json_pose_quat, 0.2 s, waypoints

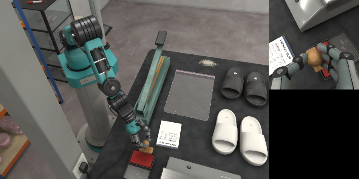R 651 99 110, 60 23 -77, 35 -94 0, 23, tips 0 -18 121, 19 12 121, 0 19 124, -19 17 123. Camera 1120 -118 989, -64 26 -72, 44 90 -7
{"arm": {"position": [0.651, 0.099, 0.110], "rotation": [0.062, -0.925, -0.167, -0.336], "gripper": 0.023, "thumb": [0.000, -0.018, 0.121], "index": [0.019, 0.012, 0.121], "middle": [0.000, 0.019, 0.124], "ring": [-0.019, 0.017, 0.123]}}

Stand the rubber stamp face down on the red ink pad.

{"arm": {"position": [0.662, 0.076, 0.100], "rotation": [0.062, -0.925, -0.167, -0.337], "gripper": 0.008, "thumb": [0.000, -0.010, 0.119], "index": [0.019, 0.012, 0.122], "middle": [0.000, 0.010, 0.120], "ring": [-0.019, 0.011, 0.122]}}
